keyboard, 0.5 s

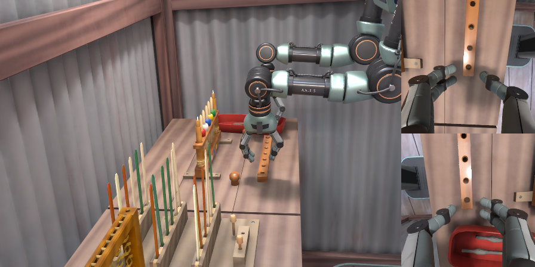R 194 534 1514, -4 98 -21, -98 0 18, 41, tips 0 -30 145, 12 28 147, -12 28 146. L 139 534 1220, 3 98 22, 98 1 -18, 40, tips 0 29 146, 12 -28 147, -12 -28 146. Base. Camera 613, -2 35 94, 100 7 0

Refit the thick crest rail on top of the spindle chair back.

R> d3 f5 s2 x1 L> d3 f5 w1
